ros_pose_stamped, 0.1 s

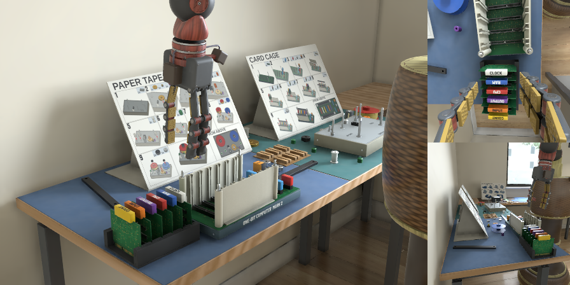R 472 426 214, 13 -2 -99, -98 13 -13, 66. Base. Camera -181 1157 538, 59 -75 -32, -79 -62 -1
pose: {position: {x: 0.4716, y: 0.4262, z: 0.2141}, orientation: {x: -0.659, y: 0.750, z: -0.048, w: 0.042}}
gripper: {position: 0.0664}
base: {forward: 0.0000, left: 0.0000, turn_left: 0.000}

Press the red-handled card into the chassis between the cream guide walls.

pose: {position: {x: 0.4960, y: 0.4632, z: 0.2037}, orientation: {x: -0.657, y: 0.754, z: -0.007, w: 0.008}}
base: {forward: 0.0000, left: -0.0001, turn_left: 0.000}
